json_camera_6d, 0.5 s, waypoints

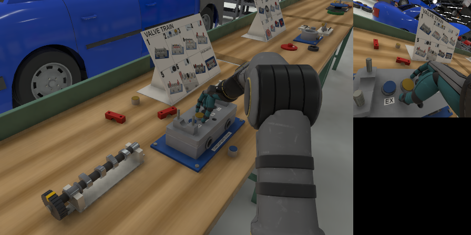R 76 -11 820, -38 81 44, -24 -55 80, 31, tips 13 9 104, 13 68 106, 5 36 60. Base. Camera 1388, 3 -83 -56
{"arm": {"position": [0.076, -0.011, 0.820], "rotation": [-0.895, -0.195, -0.400, -0.239, -0.548, 0.801], "gripper": 0.031, "thumb": [0.013, 0.009, 0.104], "index": [0.013, 0.068, 0.106], "middle": [0.005, 0.036, 0.060]}, "base": [0.000, 0.000, 0.000]}

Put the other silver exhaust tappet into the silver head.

{"arm": {"position": [0.086, -0.028, 0.800], "rotation": [-0.900, -0.216, -0.379, -0.204, -0.558, 0.804], "gripper": 0.025, "thumb": [0.013, 0.010, 0.104], "index": [0.013, 0.068, 0.105], "middle": [0.005, 0.037, 0.063]}, "base": [0.000, 0.000, 0.000]}
